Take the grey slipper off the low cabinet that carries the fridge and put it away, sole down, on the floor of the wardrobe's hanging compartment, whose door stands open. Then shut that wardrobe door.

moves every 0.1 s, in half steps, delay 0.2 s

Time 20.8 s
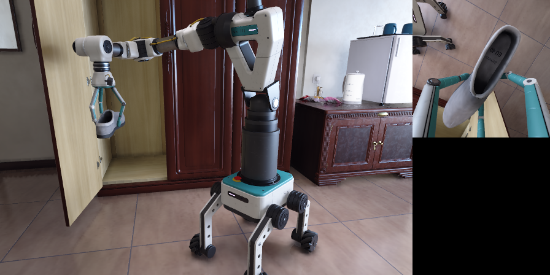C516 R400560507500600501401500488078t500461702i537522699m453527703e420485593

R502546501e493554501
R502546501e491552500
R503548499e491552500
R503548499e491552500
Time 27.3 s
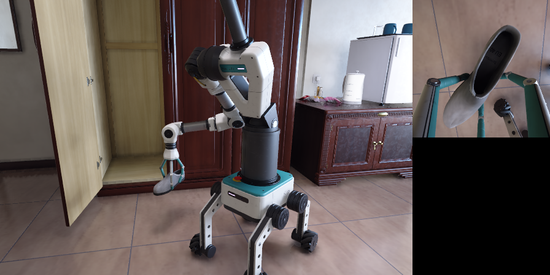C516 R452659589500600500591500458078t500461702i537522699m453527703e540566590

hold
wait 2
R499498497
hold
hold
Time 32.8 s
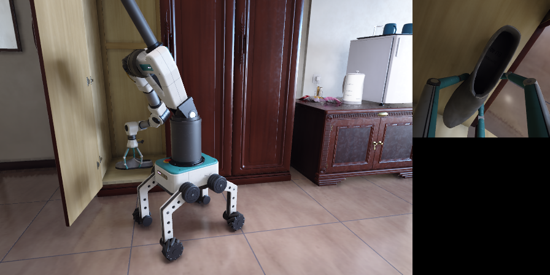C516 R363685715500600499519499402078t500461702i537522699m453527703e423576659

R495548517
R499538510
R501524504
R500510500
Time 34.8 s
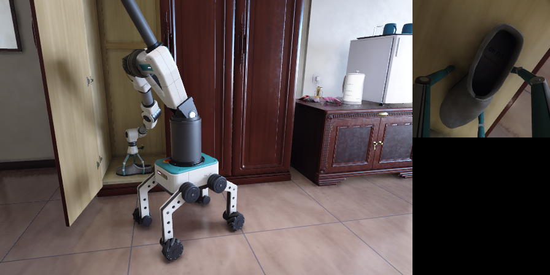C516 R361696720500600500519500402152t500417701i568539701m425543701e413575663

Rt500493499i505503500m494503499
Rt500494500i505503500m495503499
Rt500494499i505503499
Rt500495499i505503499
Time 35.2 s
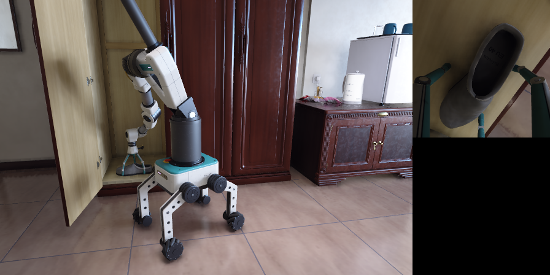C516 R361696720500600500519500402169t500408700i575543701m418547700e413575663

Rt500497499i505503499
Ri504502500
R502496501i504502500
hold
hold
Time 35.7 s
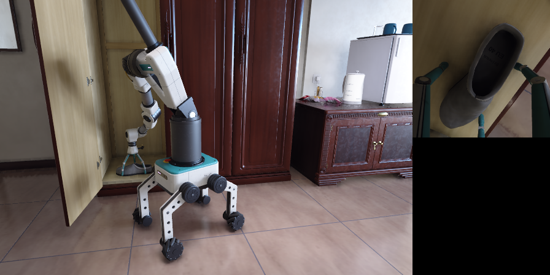C516 R362696720500600500519500402175t500404699i583548700m417548700e413575663

hold
R501476496
R501454490
R502428484
R503414476e564494495
R501400467e569492492
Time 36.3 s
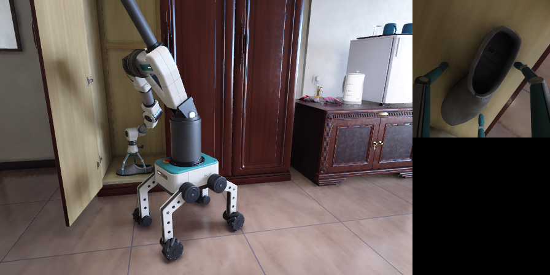C516 R362692719500600500519500402175t500404699i583548700m417548700e419574663

R498392454e569490492
R494396434498494501500e563490491
R486408415498488499500
R480428399498480499500
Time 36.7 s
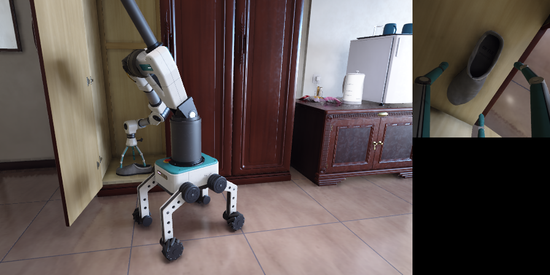C516 R361675713500600501519501402175t500404699i583548700m417548700e432572661

R475442389498472499500
R473456382498468499500e519504485
R469464381498464501500
R467466387498462501500
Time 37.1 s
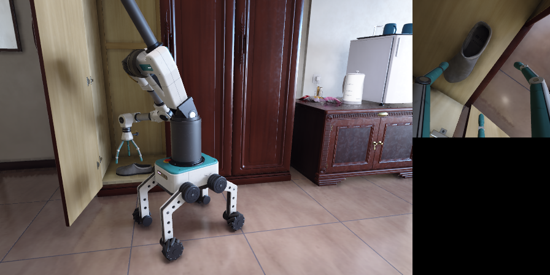C516 R358663696500600501531501405175t500404699i583548700m417548700e439571659

R465462403498462499500
R472454442498464499500
R480450484500470500500
R490452520498478499500e487480532
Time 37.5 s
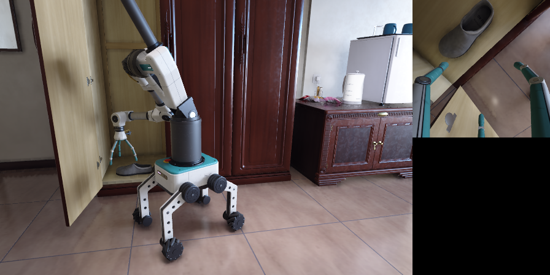C516 R352657677500600500552500414175t500404699i583548700m417548700e440571659

R495460534498486499500e489484526
R500474529
hold
hold
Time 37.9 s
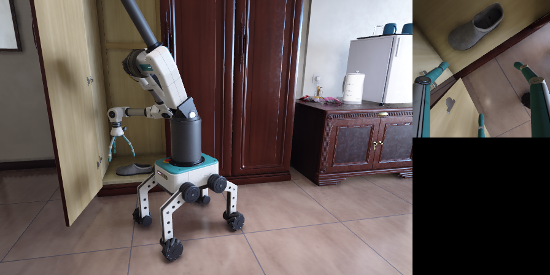C516 R350649679500600500562500422175t500404699i583548700m417548700e438568664

hold
hold
B500502500
B501508502
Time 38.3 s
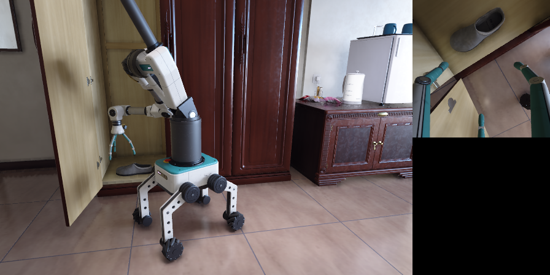C516 R350649680500600500563500422175t500404699i583548700m417548700e438567664

R500496500 B503517504
R501494498501500502500 B505526506
B507535507
B508542509
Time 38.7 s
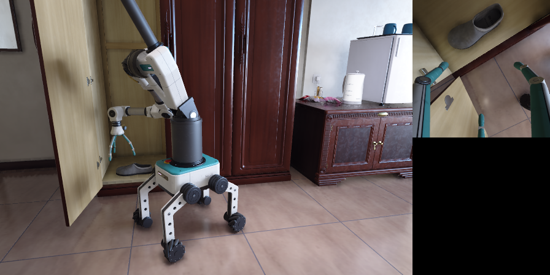C516 R352649673500600500563499423175t500404699i583548700m417548700e441567658

R502494499 B509549511
B510554512
B511559513
B511563515
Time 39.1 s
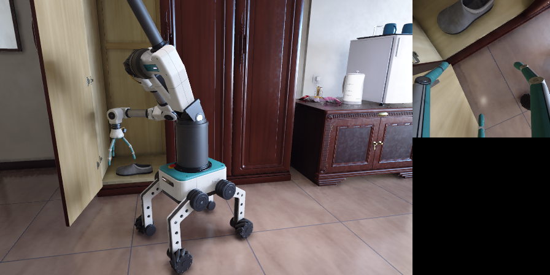C516 R358648650500600500566500425175t500404699i583548700m417548700e448567637

B511565515
B512567515
B512568515
B512567515
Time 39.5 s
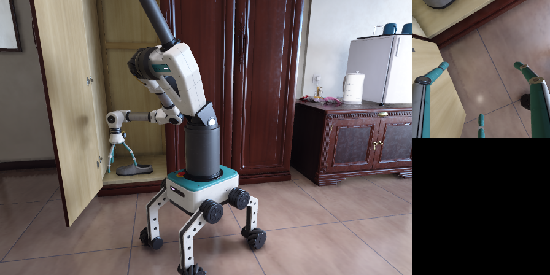C516 R368648619500600500569500428175t500404699i583548700m417548700e459567610

B512565515
B511562514
B510557513
B509552512
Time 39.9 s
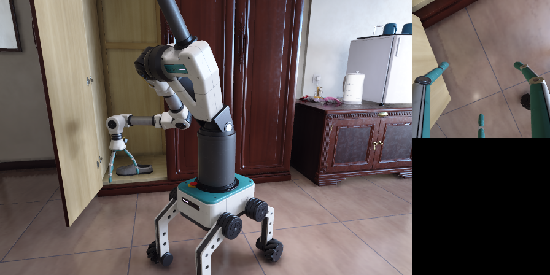C516 R380648588500600500572501431175t500404699i583548700m417548700e470567583

B509546511
B507539509
B506531507
B504523505
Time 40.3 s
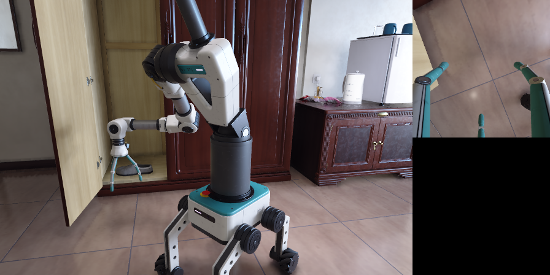C516 R389648565499600500575501433175t500404699i583548700m417548700e479568564

B503514503
B502505502
B504494509
B511483522
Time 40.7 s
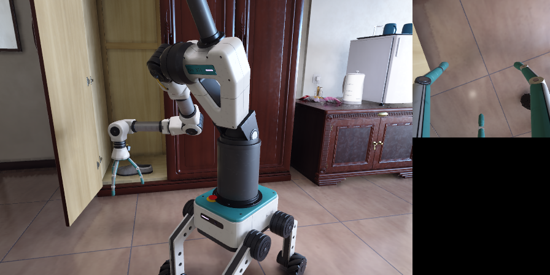C516 R392648558499600500575501434175t500404699i583548700m417548700e482568558

B520473537
B528465550
B534459560
B537455566
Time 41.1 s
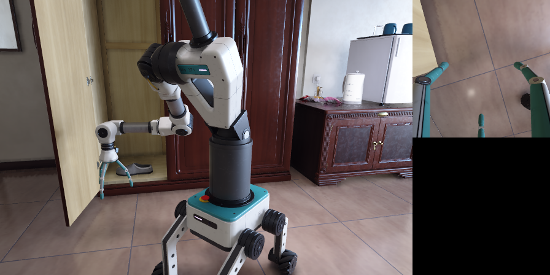C516 R372648545499600500582501443175t500404699i583548700m417548700e462568554

B539454568
B538455567
B534458561
B529464552
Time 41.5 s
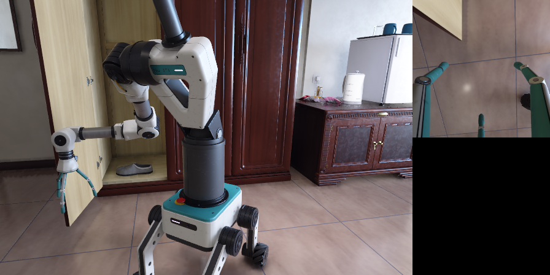C516 R337649513500600500592500460175t500404699i583548700m417548700e424568540

B522473540
B514483526
B505493511
hold
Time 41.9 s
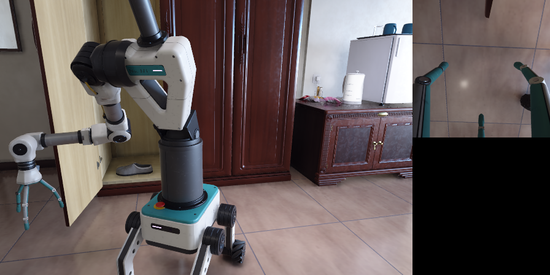C516 R320649490500600500596500472175t500404699i583548700m417548700e402567528

hold
hold
hold
hold
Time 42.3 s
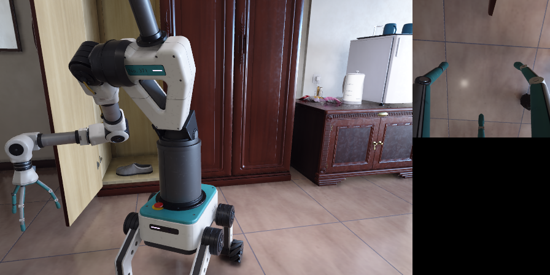C516 R320648489499600500596501473175t500404699i583548700m417548700e403567527

hold
hold
hold
hold
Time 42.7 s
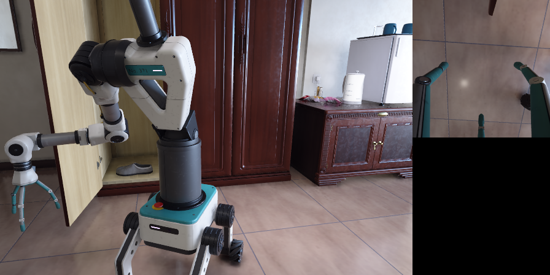C516 R320649489500600500596500473175t500404699i583548700m417548700e402567527

R498498504502502499500
R491502515503510497500e480496501
R482506532509522495500e466492502
R472510551515534493500e450484505
R463512569522546492500e431478504
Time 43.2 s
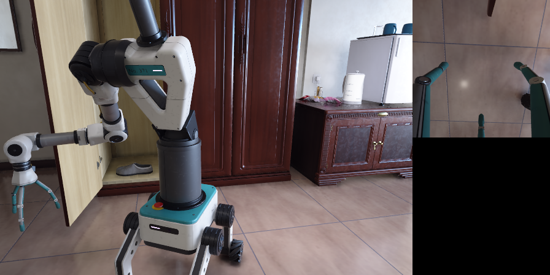C516 R318649492501600502595500467175t500404699i583548700m417548700e400567528

R451508586529558492500e414470502
R442502601536568494500e400462501
R434490613542578497500e389452497
R429478622548584502500e383444492
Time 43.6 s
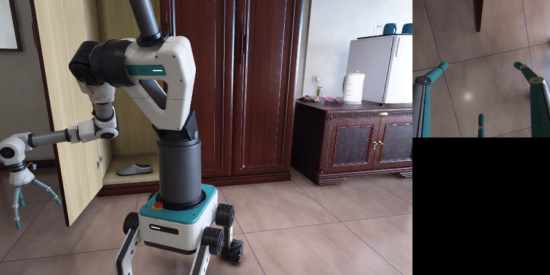C516 R311651506509598516579502439175t500404699i583548700m417548700e387562529

R427460626553588508500e379438484
R424442626558590515500e383434476
R426426622560588521500e385430469
R430412613563586526500e390430463
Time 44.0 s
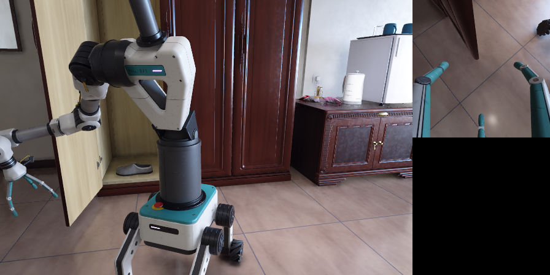C516 R299646529521591537538527412175t500404699i583548700m417548700e367551527

R437402603561580531500e400432460
R444398587556574532500e409434455
R454400573551564531500e422442455
R461408557545554530500e435448458
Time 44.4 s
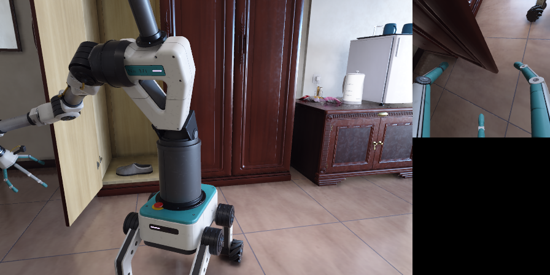C516 R288629549530578555488560421175t500404699i583548700m417548700e350539522

R473422543539542525500
R481440531528530519500
R491462518517518512500
hold
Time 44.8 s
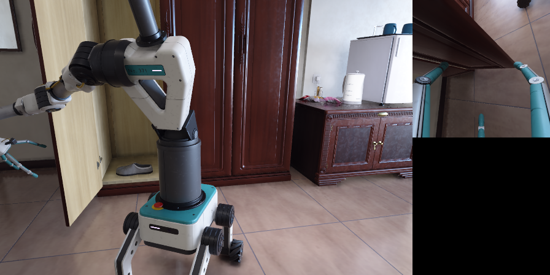C516 R282615558536569563458572445175t500404699i583548700m417548700e341531517

R503490503
hold
hold
hold
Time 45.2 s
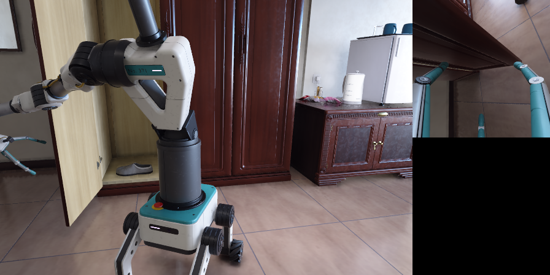C516 R281613559536568564454573449175t500404699i583548700m417548700e340530516

R504498499
hold
R507498499
R507498499
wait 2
R507496499
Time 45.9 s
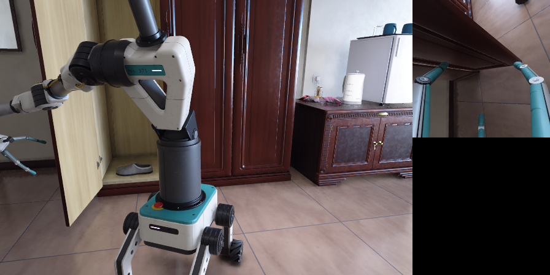C516 R282613559536568564454573449175t500404699i583548700m417548700e340530517

R531496500e512496518
R561498499e533482548
R594498501501500502500e551460572
R614498501500498500500e561456579
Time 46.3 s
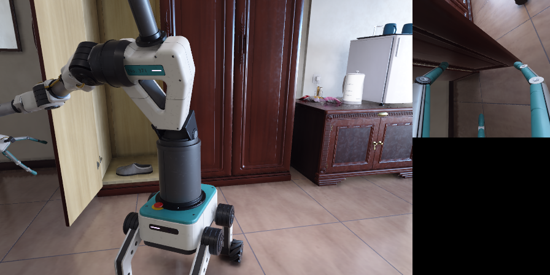C516 R286613559536568564454573449175t500404699i583548700m417548700e344528521

R631496502500498500500
R639498506500496497500
R651500514502498499500
R644498519503496500500t500498500
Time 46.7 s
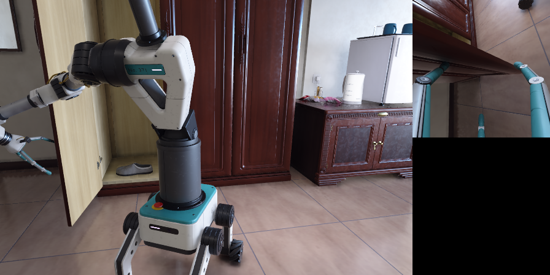C516 R306613559534567566456574448175t500405700i583548700m417548700e357520536

R641500528502494499500t500499500e602484556
R637500533502494499500e607490550
R636502541502492499500e608486544
R631500548502492499500e603476538
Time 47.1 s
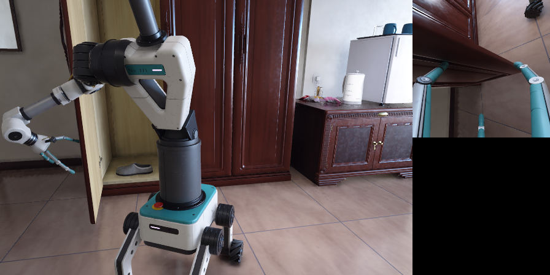C516 R331613564532566569459575448175t500404700i583548700m417548700e377516548

R631500556503492497500e600468532
R627500562503492497500
R622500568503492497500e612476520
R619500576502492499500e621484513
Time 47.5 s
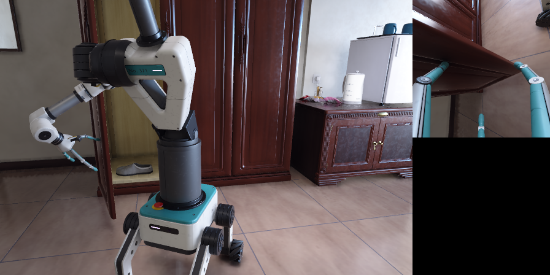C516 R353614573528564571463576447175t500404700i583548700m417548700e395511554

R614502583503492500500e617480508
R610502588503492500500e618484500
R604502593503492500500e617488492
R599500600503490500500e606486488
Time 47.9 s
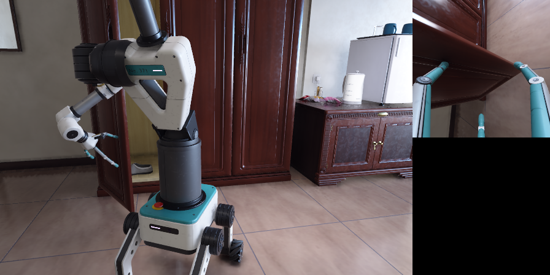C516 R372614587525563574466577446175t500404700i583548700m417548700e417506556

R594500607504490499500
R588500612504490499500
R580500615503490500500
R573502619503490500500
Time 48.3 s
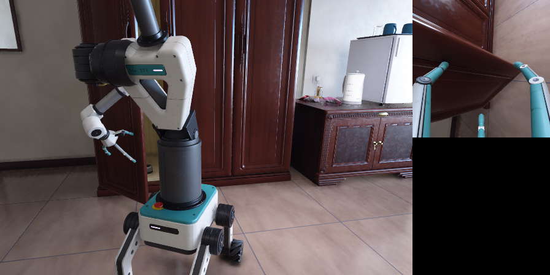C516 R389614605521561577470579446175t500404700i583548700m417548700e434503554

R565500622503490500500
R559502627503490500500
R552500631503490500500e506502498
R546500633503490500500e491510502
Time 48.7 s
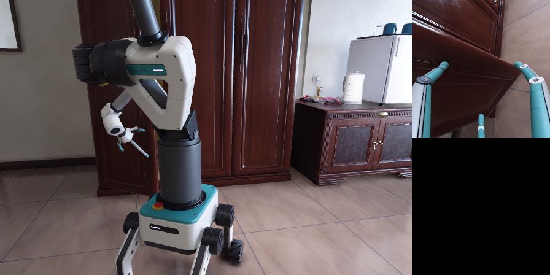C516 R400615627517559579473580446175t500404700i583548700m417548700e441500552

R536500633503490500500
R529502634503490500500t500499499
R519502629503490500500
R513500624503490500500
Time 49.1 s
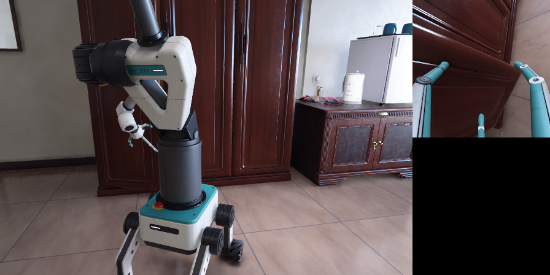C516 R407615650512558581477581446175t500404699i583548700m417548700e439503552

R506500609503492500500
R502498594503494500500t500501501
R499498575503494500500
R498498561
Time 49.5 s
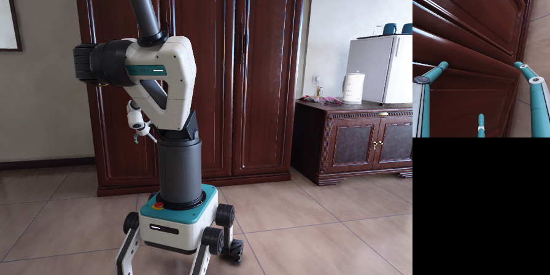C516 R408616670509556582480582446175t500403699i583548700m417548700e430510554

R497498538
hold
R501498504
hold
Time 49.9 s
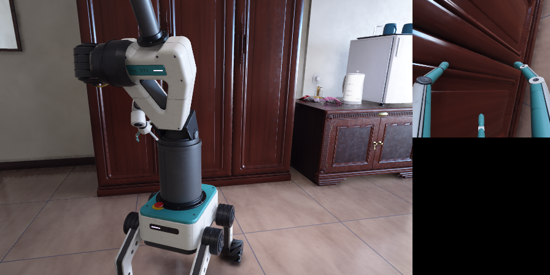C516 R407616678507556583481582446175t500404700i583548700m417548700e424516554

hold
hold
hold
R499498498
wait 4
